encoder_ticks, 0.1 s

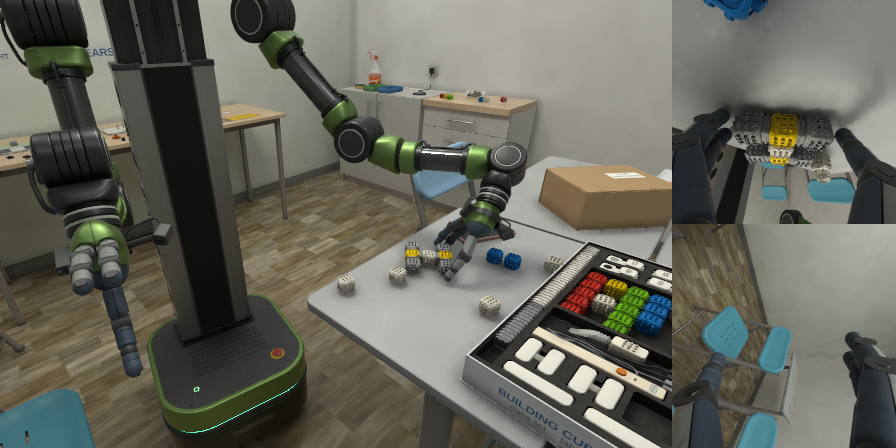R joints 1 13 115 1 -93 -1, 695 -223 960, 97 0 -26, 26 0 97, 126, tips 0 -75 146, 12 74 147, -12 74 147. L joints 30 38 55 48 -100 127, 584 396 772, -33 -38 -86, 77 -64 -1, 115, tips 0 67 145, 12 -66 147, -12 -65 147. Torso joints 519. Base. Camera 1074 -188 1226, -76 46 -45, 53 85 -2
2054,2199,3358,2054,986,2042,126,0,-75,146,12,74,147,-12,74,147,2394,2477,2677,2594,905,3491,115,0,67,145,12,-66,147,-12,-65,147,519,0,0,2048

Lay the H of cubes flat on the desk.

2054,2199,3358,2053,986,2042,126,0,-75,146,12,74,147,-12,74,147,2393,2476,2691,2595,897,3502,117,0,68,145,12,-66,147,-12,-67,147,519,0,0,2048
